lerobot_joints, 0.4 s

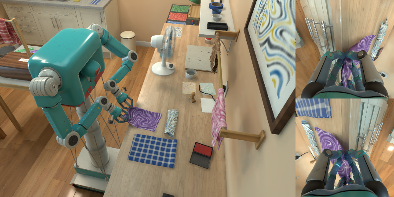R joints 10 16 -67 115 -21 -84 -66, 320 -47 948, 65 10 -75, -58 71 -41, 5, tips 0 -9 121, 6 0 119, 0 9 121, -10 0 121. L joints 41 26 -95 118 -4 -92 -29, 315 78 943, 65 -7 -76, 56 71 42, 5, tips 0 10 122, 7 0 120, 0 -8 121, -11 0 122. Torso joints 653. Base. Camera 669 -909 2011, -16 71 -69, 98 22 -1
{"right_j1.pos": 10.4, "right_j2.pos": 16.0, "right_j3.pos": -66.5, "right_j4.pos": 114.6, "right_j5.pos": -20.7, "right_j6.pos": -84.1, "right_j7.pos": -65.9, "right_grip.pos": 4, "right_thumb_x.pos": 0.0, "right_thumb_y.pos": -8.9, "right_thumb_z.pos": 120.7, "right_index_x.pos": 6.2, "right_index_y.pos": 0.0, "right_index_z.pos": 119.4, "right_middle_x.pos": 0.0, "right_middle_y.pos": 9.0, "right_middle_z.pos": 120.7, "right_ring_x.pos": -9.7, "right_ring_y.pos": 0.0, "right_ring_z.pos": 120.7, "left_j1.pos": 41.2, "left_j2.pos": 26.3, "left_j3.pos": -95.2, "left_j4.pos": 118.0, "left_j5.pos": -3.8, "left_j6.pos": -92.3, "left_j7.pos": -28.9, "left_grip.pos": 4, "left_thumb_x.pos": 0.0, "left_thumb_y.pos": 10.1, "left_thumb_z.pos": 121.6, "left_index_x.pos": 6.7, "left_index_y.pos": 0.0, "left_index_z.pos": 120.0, "left_middle_x.pos": 0.0, "left_middle_y.pos": -8.1, "left_middle_z.pos": 121.2, "left_ring_x.pos": -11.2, "left_ring_y.pos": 0.0, "left_ring_z.pos": 122.3, "t1.pos": 653.1, "forward.pos": 0.0, "left.pos": 0.0, "turn_left.pos": 0.0}

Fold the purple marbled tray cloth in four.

{"right_j1.pos": 11.6, "right_j2.pos": 14.7, "right_j3.pos": -63.7, "right_j4.pos": 118.9, "right_j5.pos": -14.3, "right_j6.pos": -91.1, "right_j7.pos": -69.7, "right_grip.pos": 0, "right_thumb_x.pos": 0.0, "right_thumb_y.pos": -0.4, "right_thumb_z.pos": 115.7, "right_index_x.pos": -5.5, "right_index_y.pos": 0.0, "right_index_z.pos": 111.7, "right_middle_x.pos": 0.0, "right_middle_y.pos": -5.5, "right_middle_z.pos": 111.5, "right_ring_x.pos": 4.8, "right_ring_y.pos": 0.0, "right_ring_z.pos": 111.5, "left_j1.pos": 42.7, "left_j2.pos": 27.5, "left_j3.pos": -91.0, "left_j4.pos": 122.8, "left_j5.pos": 4.3, "left_j6.pos": -94.5, "left_j7.pos": -31.2, "left_grip.pos": 0, "left_thumb_x.pos": 0.0, "left_thumb_y.pos": 6.2, "left_thumb_z.pos": 119.6, "left_index_x.pos": 4.4, "left_index_y.pos": 0.0, "left_index_z.pos": 118.9, "left_middle_x.pos": 0.0, "left_middle_y.pos": -4.1, "left_middle_z.pos": 118.9, "left_ring_x.pos": -4.1, "left_ring_y.pos": 0.0, "left_ring_z.pos": 118.8, "t1.pos": 653.1, "forward.pos": 0.0, "left.pos": 0.0, "turn_left.pos": 0.0}
